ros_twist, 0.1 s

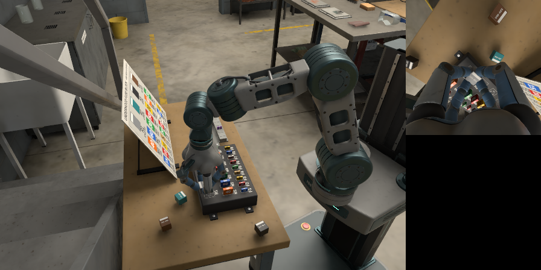R 515 -102 98, 0 -3 -100, -22 -98 3, 21, tips 0 -20 156, 20 0 156, 0 20 157, -20 0 156. Base. Camera 760 437 745, -33 -71 -62, -89 46 -5

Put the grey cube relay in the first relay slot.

twist: {linear: {x: -0.024, y: 0.000, z: -0.031}, angular: {x: 0.00, y: -0.01, z: -0.05}}
gripper: {position: 0.007}
thumb: {thumb_x: 0.000, thumb_y: 0.000, thumb_z: 0.000}
index: {index_x: 0.000, index_y: 0.000, index_z: 0.000}
middle: {middle_x: 0.000, middle_y: 0.000, middle_z: 0.000}
ring: {ring_x: 0.000, ring_y: 0.000, ring_z: 0.000}
cmd_vel: {linear: {x: 0.000, y: 0.000}, angular: {z: 0.00}}
